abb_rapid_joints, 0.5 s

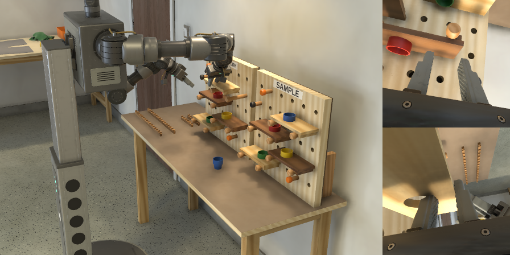R joints 89 16 -96 77 -51 17 64, 603 12 377, 0 59 -81, -100 -3 -2, 23. L joints 16 9 -12 121 -36 -92 53, 563 201 326, 71 4 -70, -6 100 0, 34. Torso joints 924. Base. Camera -371 -2042 1076, 36 85 -38, 92 -39 -1
T_ROB_R: MoveAbsJ [88.7,15.9,-96.2,76.8,-50.6,17.0,64.1], vmax, fine, tool0;
T_ROB_R: g_MoveTo 22.8;
T_ROB_L: MoveAbsJ [15.9,8.5,-11.9,121.5,-36.1,-91.6,52.7], vmax, fine, tool0;
T_ROB_L: g_MoveTo 33.9;
Set_torso [924.1];
Set_base [0.0,0.0,0.0];

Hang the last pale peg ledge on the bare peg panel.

T_ROB_R: MoveAbsJ [88.7,7.8,-101.1,56.6,-50.0,27.3,54.3], vmax, fine, tool0;
T_ROB_R: g_MoveTo 0.0;
T_ROB_L: MoveAbsJ [15.8,8.3,-11.7,121.7,-35.8,-91.8,52.2], vmax, fine, tool0;
Set_base [-0.2,0.0,0.0];
